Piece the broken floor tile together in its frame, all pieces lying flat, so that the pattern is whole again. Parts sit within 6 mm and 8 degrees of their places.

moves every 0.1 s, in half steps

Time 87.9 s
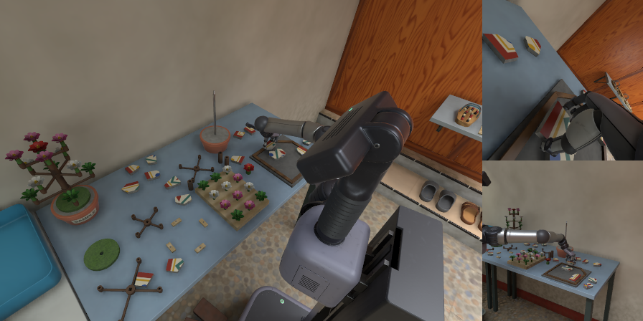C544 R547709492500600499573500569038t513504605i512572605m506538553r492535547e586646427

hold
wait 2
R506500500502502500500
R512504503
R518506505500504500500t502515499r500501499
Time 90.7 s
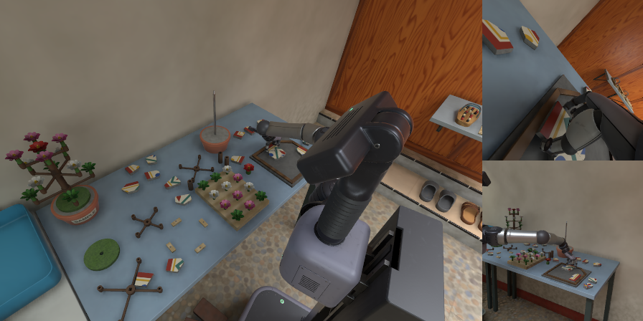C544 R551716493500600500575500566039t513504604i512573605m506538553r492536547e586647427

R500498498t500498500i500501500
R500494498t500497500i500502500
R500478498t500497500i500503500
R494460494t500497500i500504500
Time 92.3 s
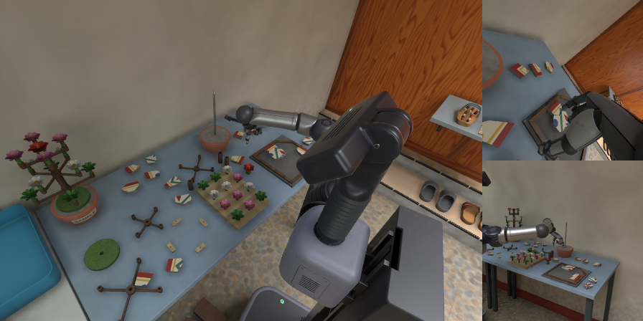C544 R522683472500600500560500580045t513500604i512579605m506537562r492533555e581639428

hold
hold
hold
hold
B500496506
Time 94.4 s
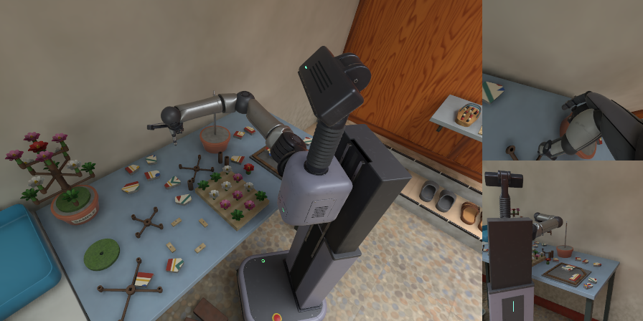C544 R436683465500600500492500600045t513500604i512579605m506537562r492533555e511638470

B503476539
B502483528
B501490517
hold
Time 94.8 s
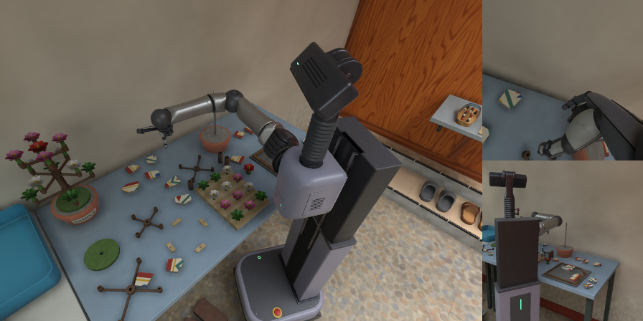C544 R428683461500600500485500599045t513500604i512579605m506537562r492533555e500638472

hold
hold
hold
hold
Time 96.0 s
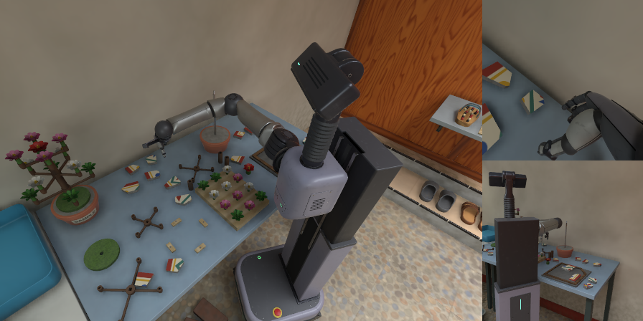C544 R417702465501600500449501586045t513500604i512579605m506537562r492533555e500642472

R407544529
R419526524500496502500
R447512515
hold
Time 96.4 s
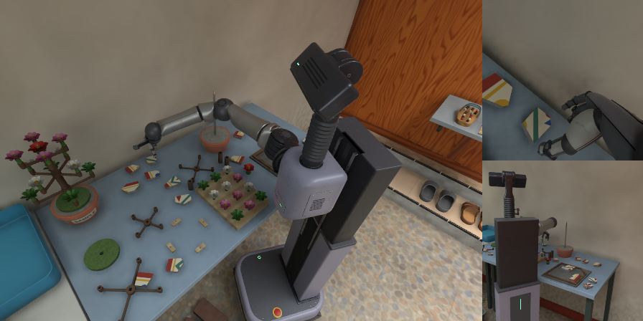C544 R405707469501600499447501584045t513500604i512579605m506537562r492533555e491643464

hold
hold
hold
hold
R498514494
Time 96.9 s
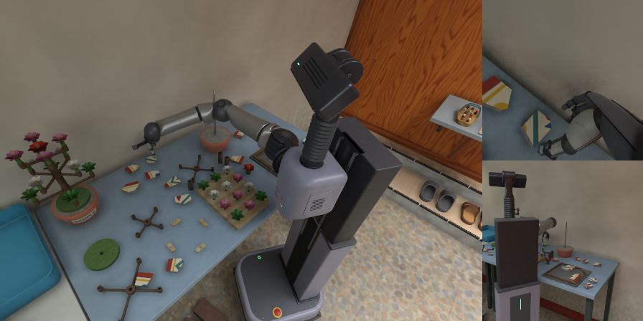C544 R405707470500600500447501584045t513500604i512579605m506537562r492533555e490644463

R495532490
R493550486502498500500e485524483
R493554486e485528483
R495548488
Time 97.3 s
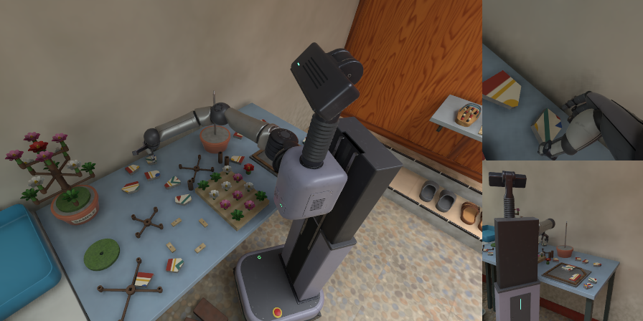C544 R403714468500600500446500584045t513500604i512579605m506537562r492533555e488646460

R498536494
R500522496
hold
hold
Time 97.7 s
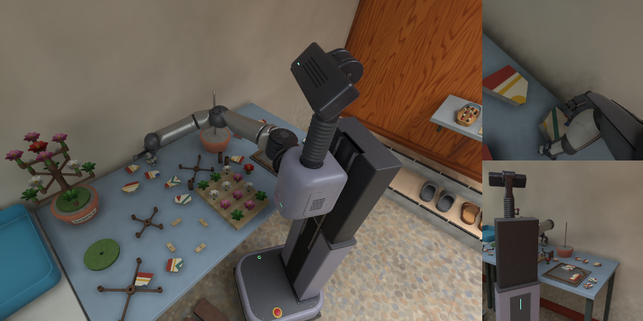C544 R403718467500600500446500584045t513500604i512579605m506537562r492533555e487649459

hold
hold
Rt500505500i500496500
Rt500513500i500488500
Ri500488500
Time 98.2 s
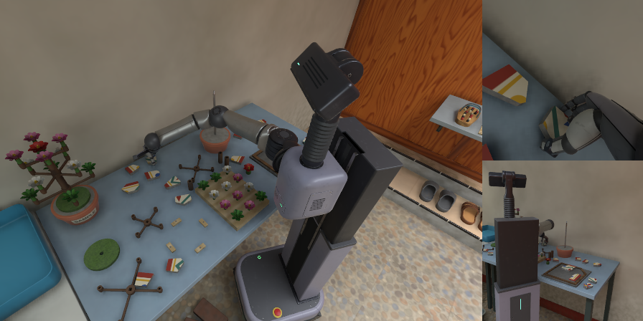C544 R403719467500600500446500584034t513507604i512571605m506537562r492533555e487649459

Rt500511500i500488500
R500498500t500498500i500499500
R500494500t501503500i501495500m500500499
R502476500t501510499i502490499m500500497r500500498
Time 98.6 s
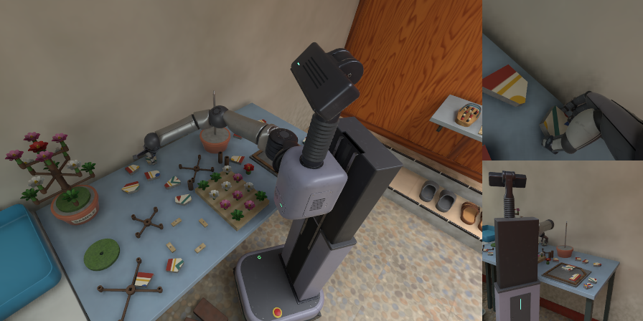C544 R403718468500600500446500584030t513509605i513567606m506537562r492533555e487649459

R502454498500496500500t501514499i502487498
R505432490500478500500i501488498m500500497r500500497
R509422481500458500500t500516498i500485498m500500497
R516428467500434500500r500500498
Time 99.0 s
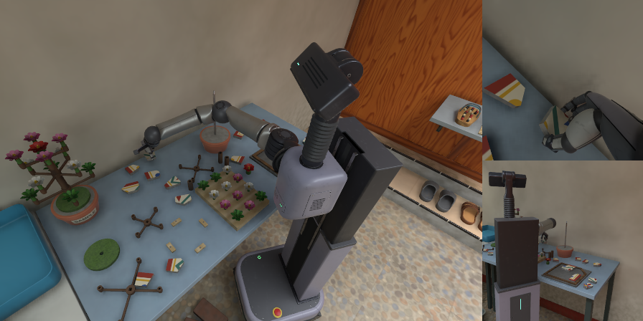C544 R403709466501600500436500576029t513510605i512566605m506537558r492533552e490645462

R522442455500420500500m500500497r500500498
R529458444500410500500
R531470436500406500500t501515498i502485497m500500498r500500498
R534480434500406502500m500500498r500501498
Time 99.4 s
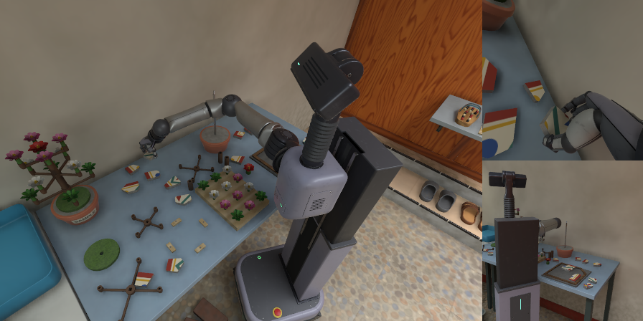C544 R407703458501600501408500538029t513510605i512566605m506537555r492533549e499643471

R536488434500406502500
R540494434500406500500
R543496436500404500500m500501499r500501499e529514522
R545496435500404500500e523514517
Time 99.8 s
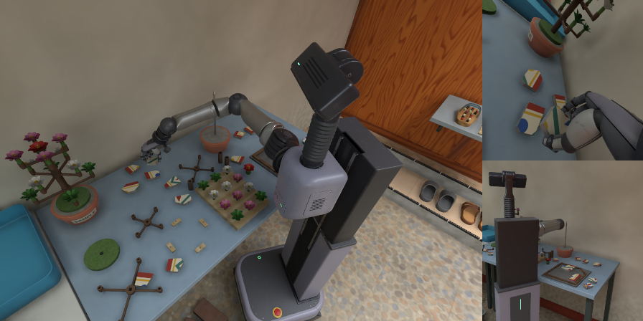C544 R413702448500600501401500488029t513510605i512566605m506538553r492535548e505644475

R545496437500404500500e519514513
R547496439498404500500
R549498441498406500500r500501499
R551498443498404502500
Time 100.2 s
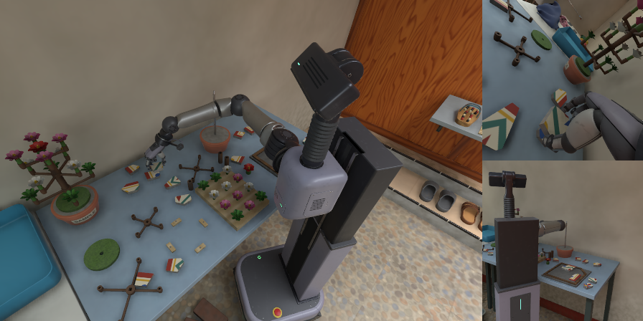C544 R420702438500600500419500441029t513510605i512566605m506538553r492536547e507646477

R553496443500404502500
R555496445500404502500
R555496447500404500500
R557498449500404500500
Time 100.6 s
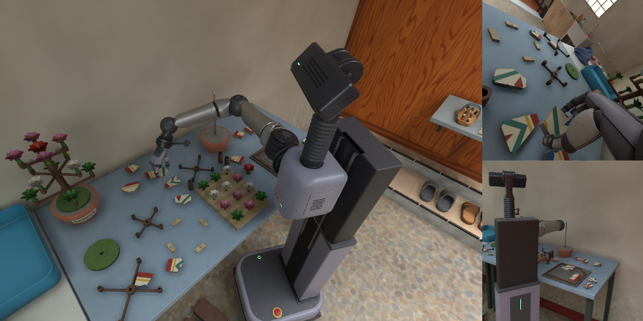C544 R429702430499600501459500409029t513510605i512566605m506538553r492536547e505646476

R559498451500404500500
R562498455500404500500
R564498456498404500500
R564498458498406500500
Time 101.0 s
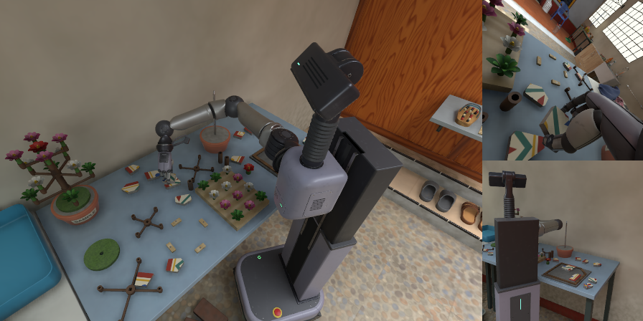C544 R438702423499600500509500400029t513510605i512566605m506538553r492536547e501645473

R566498460500406500500e469502476
R568496462500406500500e473504477
R568492464500404500500
R568486466500404498500
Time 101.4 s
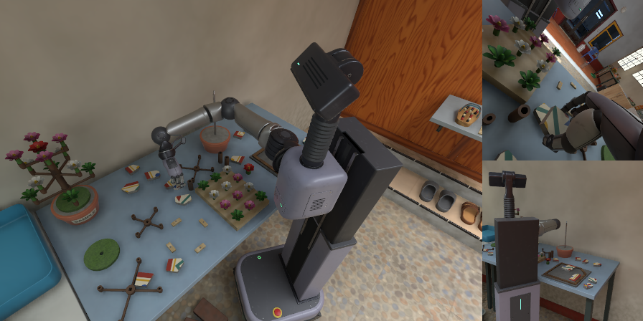C544 R448701417499600499557500418029t513510605i512566605m506538553r492536547e497645470

R566482470500406498500
R567478472500408500500
R563480476500414500500
R555484481500428500500
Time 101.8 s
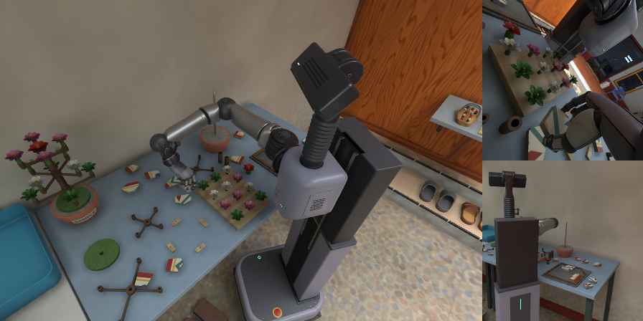C544 R458698413499600499589500455029t513510605i512566605m506538553r492536547e493644466

R541490486502444500500
R528494490502466500500
hold
hold
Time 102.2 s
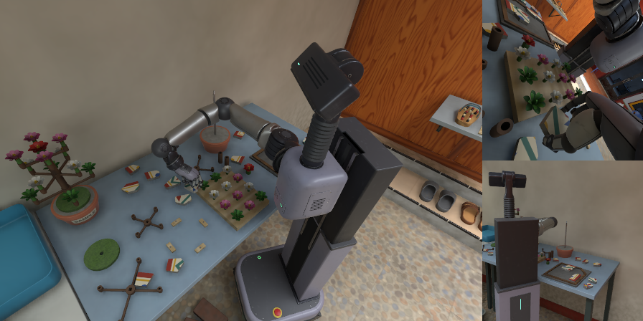C544 R462698411500600500596500473029t513510605i512566605m506538553r492536547e492643464

hold
hold
hold
R500498498500500500500 B495498495
B486495487
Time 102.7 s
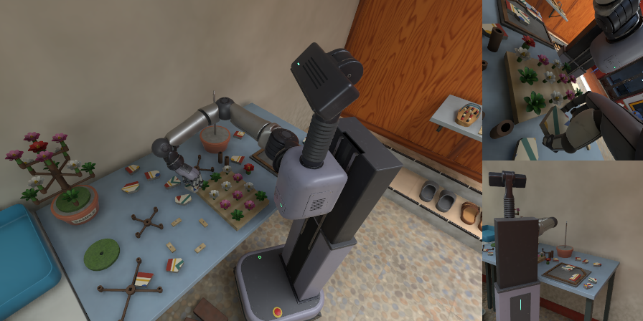C544 R463698412500600500596500472029t513510605i512566605m506538553r492536547e492643465

R504498502 B474491476
B464487467
B454484459
B447482452
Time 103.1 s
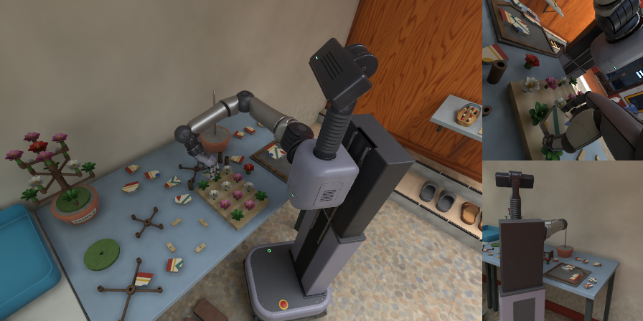C544 R481698433500600500593500463029t513510605i512566605m506538553r492536547e512643480

B441481446
B437480442
B434480440
B433479439
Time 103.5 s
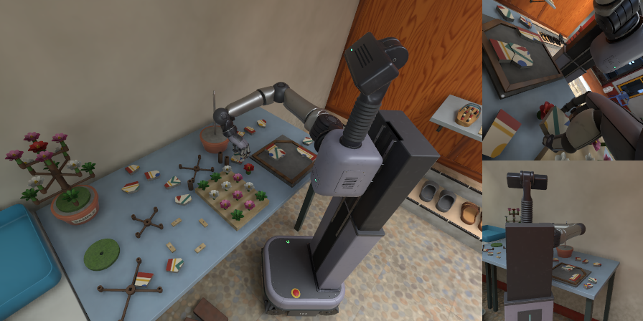C544 R515698461500600500585500448029t513510605i512566605m506538553r492536547e552643501

B434479440
B438480442
B443482447
B449484453
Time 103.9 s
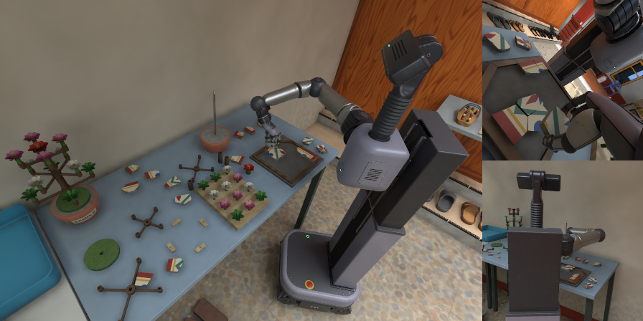C544 R552698483499600500576500434029t513510605i512566605m506538553r492536547e596643517

B457486460
B466488469
B477491478
B488495488
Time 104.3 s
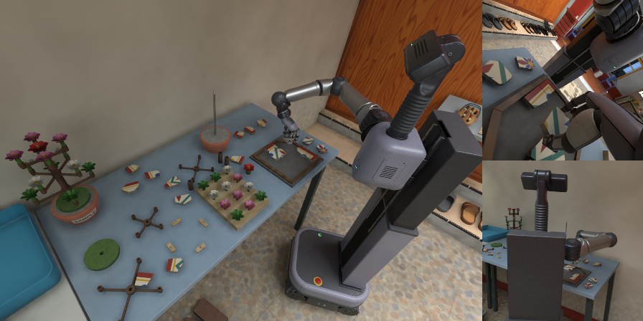C544 R572697492499600500570500428029t513510605i512566605m506538553r492536547e622643522

hold
hold
hold
hold
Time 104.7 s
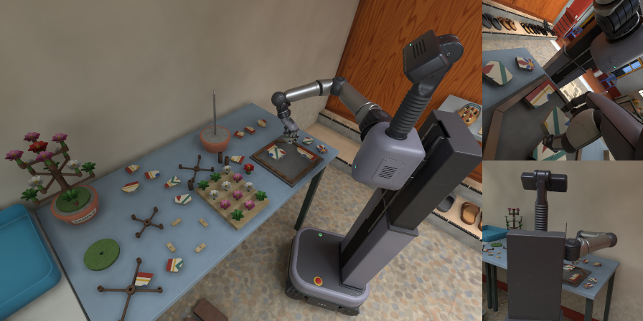C544 R571698492500600500570500428029t513510605i512566605m506538553r492536547e623643523

hold
hold
hold
R500516496
R498534496
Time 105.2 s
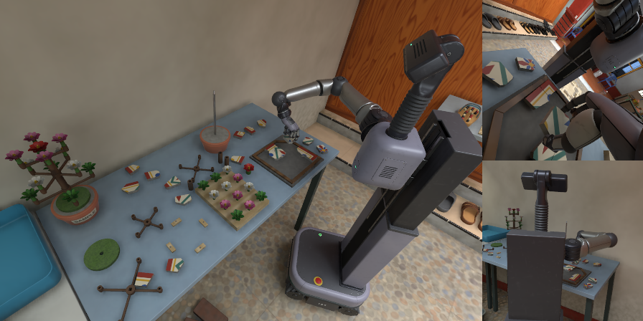C544 R571698492499600500570500428029t513510605i512566605m506538553r492536547e623643523

R498550496500498500500
R498556496
R498548496
R500538496
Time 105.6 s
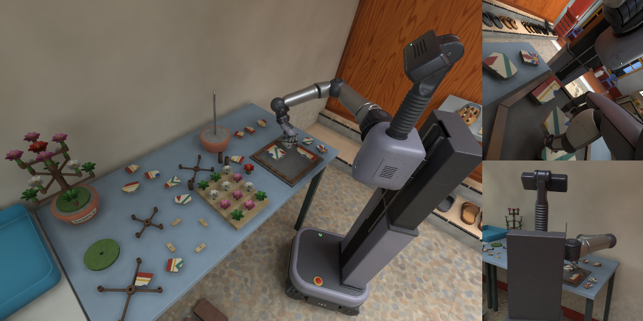C544 R571706491500600500570500429029t513510605i512566605m506538553r492536547e622645522

R500522498
hold
R502504498
hold
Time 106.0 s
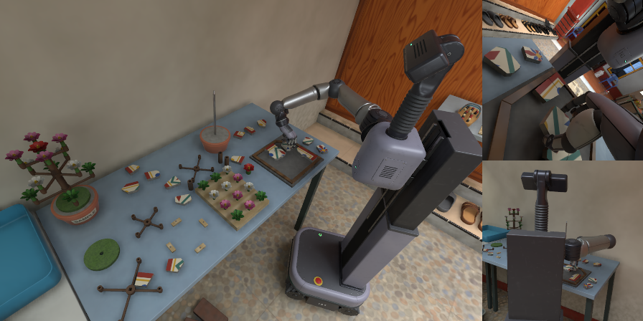C544 R571709491500600500570500429029t513510605i512566605m506538553r492536547e621646522

hold
hold
R500506498498500500500
R500512498
R500518496
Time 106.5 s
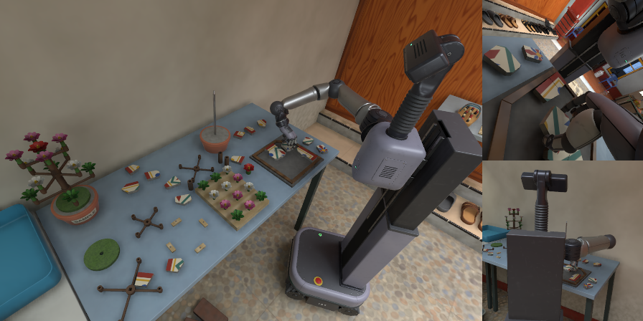C544 R571710491499600499570500429029t513510605i512566605m506538553r492536547e621646522

R500518496
R500514498
R500512498
R498510498
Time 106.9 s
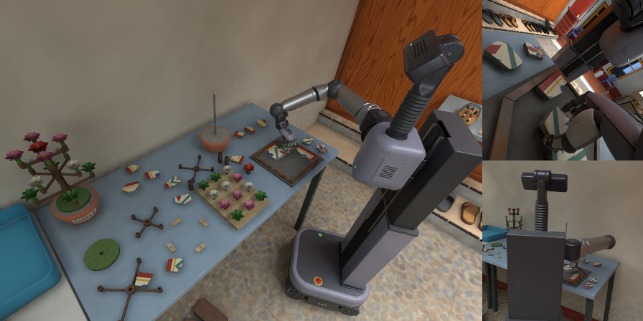C544 R571713491500600499570499429029t513510605i512566605m506538553r492536547e620647522

R498512498
R500512498
R500510496
R500506496
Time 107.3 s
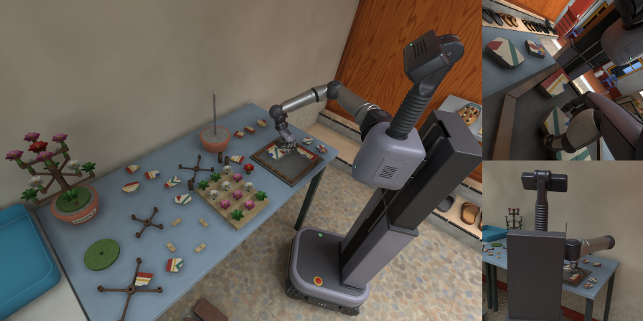C544 R571715491500600499570499429029t513510605i512566605m506538553r492536547e620647521

hold
R500500498
hold
hold
R500500498t501508499i501493499
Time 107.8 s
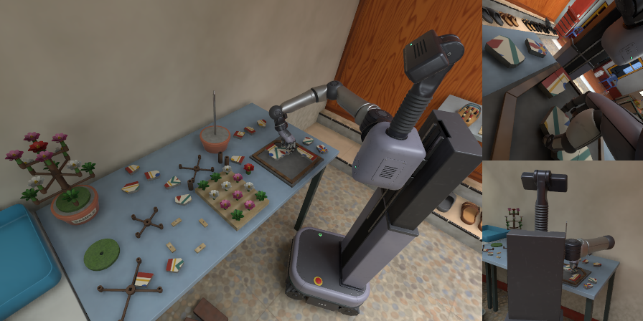C544 R571716491499600499570499429029t513510605i512566605m506538553r492536547e619648521

Rt500501500i500499500
Rt500499500i500501500
R500494498t500497500i500502500
R500474500500502500500t500496500i500503500
